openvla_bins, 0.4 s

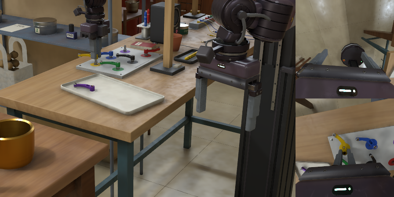R -187 -158 1780, -2 93 37, 56 -30 77, 15. L 153 32 977, -2 93 38, -71 -28 65, 110. Base. Camera 578, 2 -93 -38

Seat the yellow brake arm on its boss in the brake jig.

128 136 131 128 128 128 0 128 128 128 128 128 128 255 128 128 128
